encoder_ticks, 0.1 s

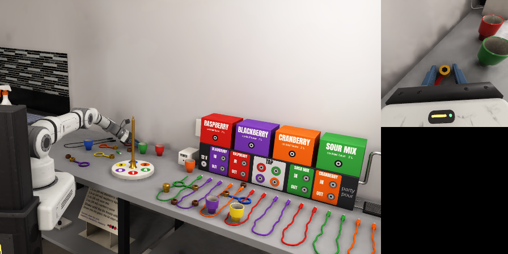R joints 10 85 30 -62 65 -76, 819 -309 875, 7 -82 -56, -100 -9 0, 41. Torso joints 558. Base. Camera -1110 -522 1518, 97 -5 -26, -4 -100 5
2157,3019,2386,1338,2784,1188,41,558,0,0,2048

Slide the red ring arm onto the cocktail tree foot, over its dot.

2157,3020,2387,1338,2784,1190,0,558,0,0,2048
